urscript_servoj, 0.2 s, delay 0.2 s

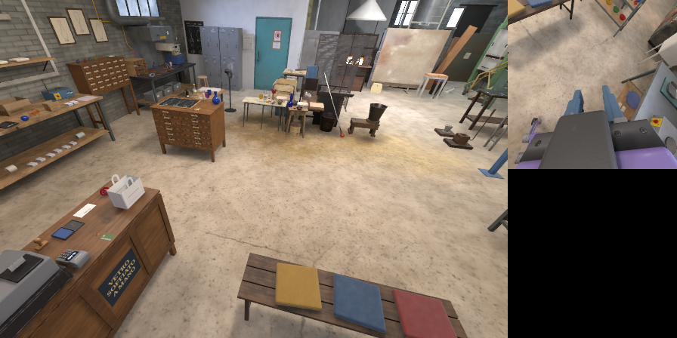R joints 18 -1 4 34 -27 1 -22, 502 -136 1376, 68 -15 -71, 29 -85 45, 38. Torso joints 307. Base. Camera 890 168 2071, 26 77 -58, 95 -30 3
servoj([0.3136, -0.0189, 0.0644, 0.5935, -0.4683, 0.0194, -0.3863])
rq_move(153)
set_torso([0.307])
set_base([0.000, 0.000, 0.0000])

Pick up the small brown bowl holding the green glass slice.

servoj([0.3163, -0.0189, 0.0671, 0.5937, -0.4709, 0.0193, -0.3891])
set_base([0.002, 0.007, 0.2573])
